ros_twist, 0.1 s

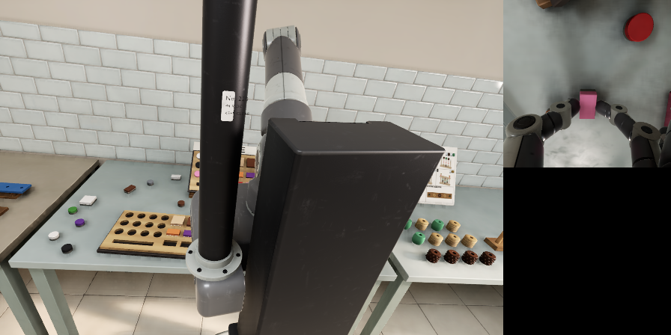R 518 -249 28, -2 -12 -99, 84 -55 5, 21, tips 0 -22 176, 30 119 162, 0 22 178, -30 119 162. Base. Camera -347 206 689, 84 -27 -48, -24 -96 11

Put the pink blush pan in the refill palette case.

twist: {linear: {x: -0.013, y: 0.029, z: 0.153}, angular: {x: 0.00, y: 0.00, z: 0.04}}
gripper: {position: 0.006}
thumb: {thumb_x: 0.000, thumb_y: 0.000, thumb_z: 0.000}
index: {index_x: 0.000, index_y: 0.000, index_z: 0.000}
middle: {middle_x: 0.000, middle_y: 0.000, middle_z: 0.000}
ring: {ring_x: 0.000, ring_y: 0.000, ring_z: 0.000}
cmd_vel: {linear: {x: 0.000, y: 0.000}, angular: {z: 0.00}}
